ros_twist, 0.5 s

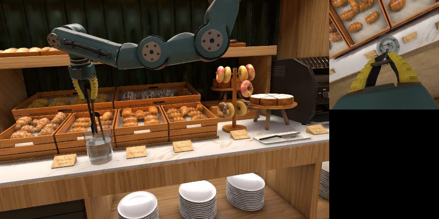R 453 -272 288, 0 -35 -94, -99 16 -5, 17. Base. Camera 265 498 361, -15 -97 -19, -99 16 -6

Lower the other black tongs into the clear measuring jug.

twist: {linear: {x: -0.002, y: -0.007, z: -0.170}, angular: {x: 0.00, y: 0.00, z: 0.00}}
gripper: {position: 0.006}
cmd_vel: {linear: {x: 0.000, y: 0.000}, angular: {z: 0.000}}
